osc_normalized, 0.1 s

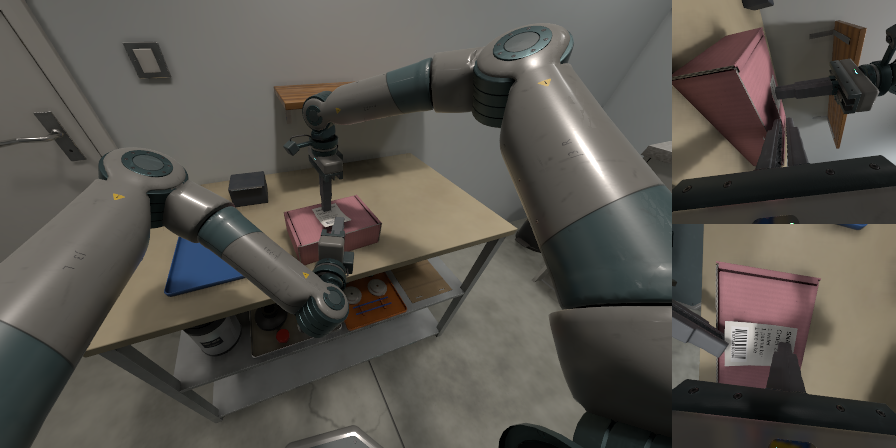R 680 -103 87, 0 0 -100, 98 19 0, 0. L 581 -120 97, 94 -32 -12, 11 -4 99, 9. Base. Camera 138 -18 485, 75 -16 -65, -21 -98 0

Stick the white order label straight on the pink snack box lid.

[0.000, 0.000, 0.000, 0.000, 0.000, 0.000, 1.00, -0.021, 0.037, 0.038, 0.000, 0.000, 0.000, 0.85, 0.000, 0.000, 0.000]
